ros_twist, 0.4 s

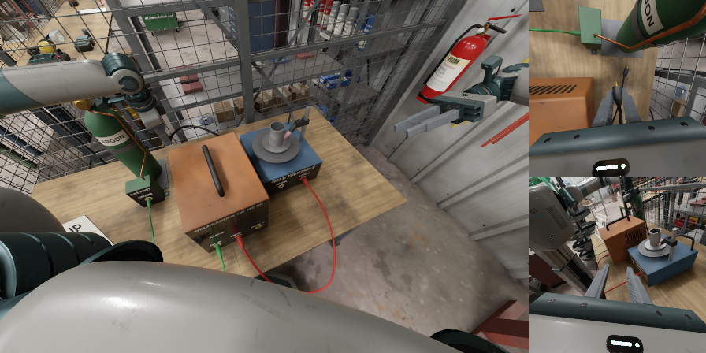R 621 -281 363, -41 81 -42, 88 23 -41, 41. L 512 495 246, 14 15 -98, 65 73 20, 20. Base. Head 14 55. Camera 125 18 709, 55 14 -82, 24 -97 0

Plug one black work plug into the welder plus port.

right_twist: {linear: {x: -0.001, y: -0.002, z: 0.001}, angular: {x: 0.00, y: 0.00, z: 0.00}}
right_gripper: {position: 0.041}
left_twist: {linear: {x: -0.002, y: -0.002, z: 0.001}, angular: {x: 0.00, y: 0.00, z: 0.00}}
left_gripper: {position: 0.000}
cmd_vel: {linear: {x: 0.000, y: 0.000}, angular: {z: 0.000}}
head: {pan: 0.00, tilt: 0.00}
